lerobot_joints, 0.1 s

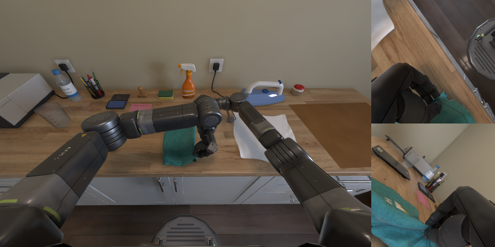R joints 54 18 -43 48 116 -62 -92, 606 -44 978, 22 57 -79, 7 80 60, 0, tips 13 37 125, 18 52 126, 3 51 127, -12 47 122, -28 49 109. L joints 71 5 -82 92 70 -95 -4, 358 -43 979, 0 57 -82, -3 82 57, 0, tips 16 -42 123, 20 -57 125, 4 -55 125, -13 -51 121, -27 -53 109. Torso joints 390. Base. Head 0 48. Camera 72 -1 1481, 67 0 -74, 0 -100 0
{"right_j1.pos": 54.1, "right_j2.pos": 17.9, "right_j3.pos": -43.3, "right_j4.pos": 47.6, "right_j5.pos": 116.4, "right_j6.pos": -61.6, "right_j7.pos": -91.7, "right_grip.pos": 0, "right_thumb_x.pos": 13.4, "right_thumb_y.pos": 36.9, "right_thumb_z.pos": 125.1, "right_index_x.pos": 17.8, "right_index_y.pos": 51.7, "right_index_z.pos": 125.7, "right_middle_x.pos": 3.4, "right_middle_y.pos": 51.4, "right_middle_z.pos": 126.7, "right_ring_x.pos": -12.3, "right_ring_y.pos": 46.8, "right_ring_z.pos": 121.5, "right_little_x.pos": -27.7, "right_little_y.pos": 48.7, "right_little_z.pos": 108.7, "left_j1.pos": 71.3, "left_j2.pos": 4.8, "left_j3.pos": -81.6, "left_j4.pos": 92.4, "left_j5.pos": 70.4, "left_j6.pos": -94.9, "left_j7.pos": -3.6, "left_grip.pos": 0, "left_thumb_x.pos": 16.1, "left_thumb_y.pos": -41.6, "left_thumb_z.pos": 122.5, "left_index_x.pos": 20.4, "left_index_y.pos": -57.5, "left_index_z.pos": 124.9, "left_middle_x.pos": 3.8, "left_middle_y.pos": -55.3, "left_middle_z.pos": 124.5, "left_ring_x.pos": -12.8, "left_ring_y.pos": -51.4, "left_ring_z.pos": 121.4, "left_little_x.pos": -27.3, "left_little_y.pos": -53.2, "left_little_z.pos": 109.5, "t1.pos": 390.3, "forward.pos": 0.0, "left.pos": 0.0, "turn_left.pos": 0.0, "pan.pos": -0.1, "tilt.pos": 47.9}

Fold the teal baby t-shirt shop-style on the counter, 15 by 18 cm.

{"right_j1.pos": 54.1, "right_j2.pos": 17.9, "right_j3.pos": -43.1, "right_j4.pos": 46.9, "right_j5.pos": 116.6, "right_j6.pos": -62.0, "right_j7.pos": -92.3, "right_grip.pos": 0, "right_thumb_x.pos": 17.7, "right_thumb_y.pos": 62.3, "right_thumb_z.pos": 114.6, "right_index_x.pos": 19.3, "right_index_y.pos": 37.3, "right_index_z.pos": 119.8, "right_middle_x.pos": 4.4, "right_middle_y.pos": 42.9, "right_middle_z.pos": 121.4, "right_ring_x.pos": -12.3, "right_ring_y.pos": 47.0, "right_ring_z.pos": 121.5, "right_little_x.pos": -27.7, "right_little_y.pos": 48.7, "right_little_z.pos": 108.7, "left_j1.pos": 71.1, "left_j2.pos": 4.5, "left_j3.pos": -81.9, "left_j4.pos": 91.7, "left_j5.pos": 70.2, "left_j6.pos": -94.5, "left_j7.pos": -3.9, "left_grip.pos": 0, "left_thumb_x.pos": 17.3, "left_thumb_y.pos": -56.0, "left_thumb_z.pos": 116.0, "left_index_x.pos": 20.3, "left_index_y.pos": -47.0, "left_index_z.pos": 120.9, "left_middle_x.pos": 4.4, "left_middle_y.pos": -51.4, "left_middle_z.pos": 122.5, "left_ring_x.pos": -12.8, "left_ring_y.pos": -51.2, "left_ring_z.pos": 121.4, "left_little_x.pos": -27.3, "left_little_y.pos": -53.1, "left_little_z.pos": 109.5, "t1.pos": 390.3, "forward.pos": 0.0, "left.pos": -0.1, "turn_left.pos": 0.0, "pan.pos": -0.3, "tilt.pos": 47.8}
